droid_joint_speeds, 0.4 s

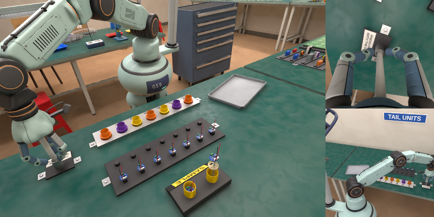R joints 55 57 51 9 67 -44, 368 -553 58, 1 0 -100, 97 -24 1, 30, tips 0 -23 147, 20 12 146, -20 11 147. Torso joints 227. Base. Camera 853 -441 439, -72 40 -57, 54 84 -9

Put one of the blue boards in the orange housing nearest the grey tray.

[0.02, -0.13, -0.10, -0.01, 0.22, 0.01, 0.79, 0.000, 0.000, 0.000, 0.000, 0.000, 0.000, 0.000, 0.000, 0.000, 0.000, 0.000, 0.000, 0.000]
